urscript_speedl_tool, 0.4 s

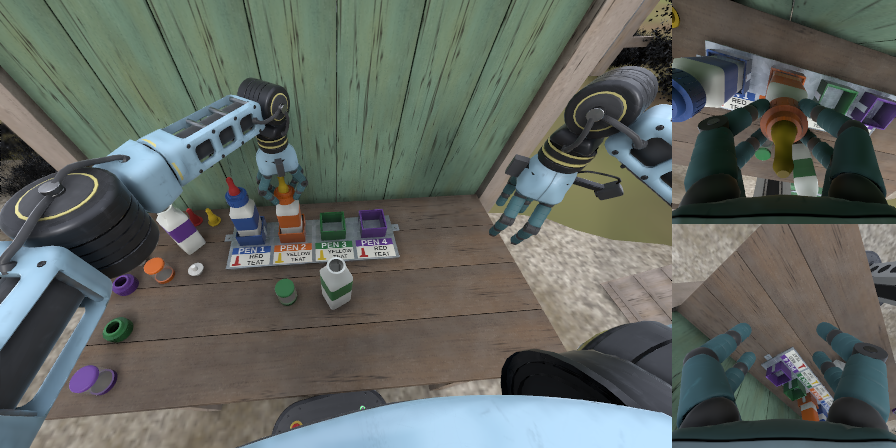R 328 374 303, -1 100 0, -49 0 -87, 67, tips 19 -42 131, 19 42 131, -19 42 131, -19 -42 131. L -126 440 437, 0 100 0, 95 0 32, 28, tips 19 22 130, 19 -22 130, -19 -25 130, -19 24 130. Base. Camera 613, 0 79 61, 100 0 0

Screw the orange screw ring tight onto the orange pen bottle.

speedl(in_tool([0.000, 0.000, 0.000, 0.00, 0.00, 0.00]), a=5) # right
rq_move(99) # right
set_thumb([0.000, 0.000, 0.000]) # right
set_index([0.000, 0.000, 0.000]) # right
set_middle([0.000, 0.000, 0.000]) # right
set_ring([0.000, 0.000, 0.000]) # right
speedl(in_tool([-0.002, 0.000, 0.000, 0.00, 0.00, 2.12]), a=5) # left
rq_move(225) # left
set_thumb([0.000, 0.000, 0.000]) # left
set_index([0.000, 0.000, 0.000]) # left
set_middle([0.000, 0.000, 0.000]) # left
set_ring([0.000, 0.000, 0.000]) # left
set_base([0.000, 0.000, 0.000])
